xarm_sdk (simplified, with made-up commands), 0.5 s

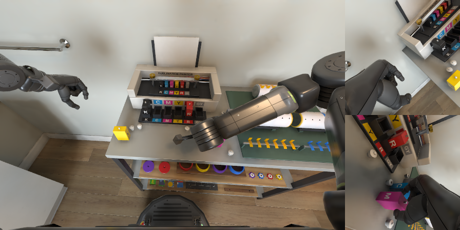R 364 -182 69, -4 -50 -87, 100 -9 0, 23, tips 15 20 125, 15 74 126, 6 43 74, -10 40 66, -22 39 59. L 442 343 193, 0 -1 -100, -96 27 -1, 21, tips 15 -22 124, 15 -72 126, 7 -44 74, -10 -40 66, -21 -39 59. Base. Head 0 50. Camera 80 2 564, 62 0 -78, 0 -100 0
right.set_servo_cartesian([363.8, -181.5, 69.2, 179.8, 30.0, 84.5])
right.set_gripper_position(204)
right.move_thumb(14.7, 20.3, 124.7)
right.move_index(14.9, 73.6, 125.8)
right.move_middle(6.1, 43.1, 73.6)
right.move_ring(-9.9, 40.2, 65.9)
right.move_little(-21.6, 38.8, 59.5)
left.set_servo_cartesian([441.6, 343.0, 192.8, -179.6, -0.4, -105.4])
left.set_gripper_position(185)
left.move_thumb(15.4, -21.7, 124.4)
left.move_index(14.8, -71.5, 125.5)
left.move_middle(6.7, -43.7, 74.1)
left.move_ring(-10.1, -40.3, 65.6)
left.move_little(-21.1, -39.3, 59.5)
base.move(0.0, 0.0, 0.0)
head.move(0.0, 50.0)

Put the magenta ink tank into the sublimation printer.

right.set_servo_cartesian([363.5, -182.0, 67.9, 179.9, 30.0, 84.6])
right.set_gripper_position(120)
right.move_thumb(14.7, 26.3, 124.7)
right.move_index(14.8, 66.6, 125.8)
right.move_middle(6.0, 43.3, 73.1)
right.move_ring(-10.0, 40.2, 65.7)
right.move_little(-21.4, 38.8, 59.5)
left.set_servo_cartesian([441.3, 342.8, 192.0, -179.7, -0.4, -105.4])
left.set_gripper_position(183)
left.move_thumb(15.6, -21.6, 124.5)
left.move_index(14.8, -71.3, 125.5)
left.move_middle(6.6, -43.9, 74.2)
left.move_ring(-10.2, -40.5, 65.2)
left.move_little(-21.5, -39.3, 59.6)
